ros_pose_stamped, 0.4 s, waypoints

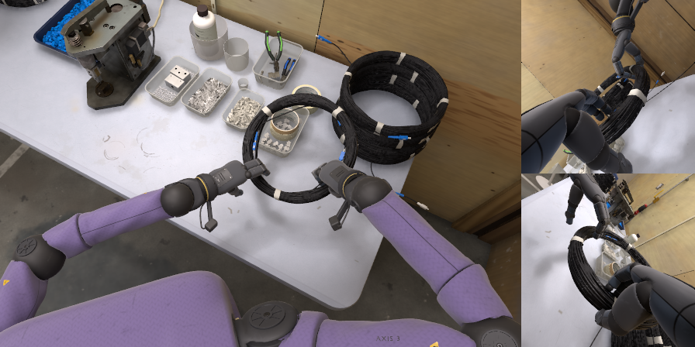R 399 -494 158, 8 -23 -97, 95 31 1, 20, tips 16 23 105, 26 58 106, 7 58 106. L 480 -323 129, 17 -53 -83, -23 79 -56, 72, tips 17 6 105, 26 -82 107, 7 -82 107. Camera 120 -230 940, 41 -13 -90, -29 -96 1
right_pose: {position: {x: 0.3989, y: -0.4938, z: 0.1581}, orientation: {x: 0.585, y: 0.802, z: -0.068, w: 0.100}}
right_gripper: {position: 0.0199}
right_thumb: {thumb_x: 0.0161, thumb_y: 0.0225, thumb_z: 0.1053}
right_index: {index_x: 0.0263, index_y: 0.0580, index_z: 0.1063}
right_middle: {middle_x: 0.0072, middle_y: 0.0580, middle_z: 0.1063}
left_pose: {position: {x: 0.4798, y: -0.3229, z: 0.1288}, orientation: {x: -0.138, y: 0.946, z: -0.289, w: 0.048}}
left_gripper: {position: 0.0717}
left_thumb: {thumb_x: 0.0166, thumb_y: 0.0056, thumb_z: 0.1049}
left_index: {index_x: 0.0263, index_y: -0.0818, index_z: 0.1069}
left_middle: {middle_x: 0.0072, middle_y: -0.0818, middle_z: 0.1069}

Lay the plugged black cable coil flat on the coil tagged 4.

right_pose: {position: {x: 0.4026, y: -0.5038, z: 0.1629}, orientation: {x: 0.586, y: 0.801, z: -0.062, w: 0.105}}
right_gripper: {position: 0.0053}
right_thumb: {thumb_x: 0.0202, thumb_y: 0.0531, thumb_z: 0.0925}
right_index: {index_x: 0.0263, index_y: 0.0371, index_z: 0.0966}
right_middle: {middle_x: 0.0072, middle_y: 0.0471, middle_z: 0.1026}
left_pose: {position: {x: 0.4819, y: -0.3300, z: 0.1037}, orientation: {x: -0.137, y: 0.941, z: -0.305, w: 0.052}}
left_gripper: {position: 0.0824}
left_thumb: {thumb_x: 0.0164, thumb_y: 0.0107, thumb_z: 0.1043}
left_index: {index_x: 0.0263, index_y: -0.0919, index_z: 0.1061}
left_middle: {middle_x: 0.0072, middle_y: -0.0921, middle_z: 0.1066}
